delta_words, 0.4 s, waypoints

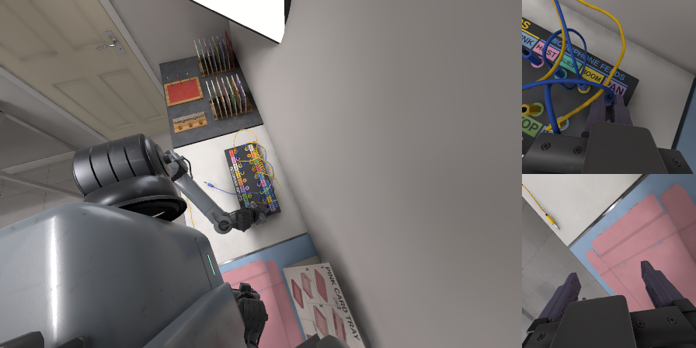R -85 766 -159, -27 96 5, 95 28 -17, 94. L 26 904 175, 49 79 38, 61 0 -79, 15. Head 64 68. Camera 994, 0 93 37, 100 0 0

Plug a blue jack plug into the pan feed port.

R down 1 tipaway 0 L down 20 tipnear 1 close 15 E498500
